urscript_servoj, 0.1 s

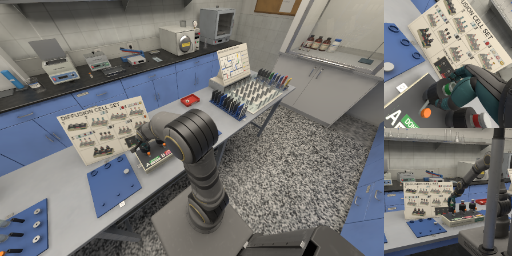R joints -7 9 0 124 -5 10 6, 485 67 124, -1 0 -100, 99 11 -1, 46, tips 11 10 104, 17 68 105, 3 69 105. Torso joints 575. Base. Camera 3 109 698, 54 -42 -73, -61 -79 0
servoj([-0.1304, 0.1579, 0.0019, 2.1630, -0.0806, 0.1817, 0.1015])
rq_move(110)
set_thumb([0.011, 0.010, 0.104])
set_index([0.017, 0.068, 0.105])
set_middle([0.003, 0.069, 0.105])
set_torso([0.575])
set_base([0.000, 0.000, 0.0000])

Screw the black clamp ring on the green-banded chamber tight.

servoj([-0.6158, 0.1780, -0.4216, 2.1529, -0.5696, 0.2600, 0.8723])
rq_move(158)
set_thumb([0.016, 0.042, 0.097])
set_index([0.017, 0.047, 0.102])
set_middle([0.004, 0.057, 0.103])
set_base([0.000, 0.000, -0.0001])
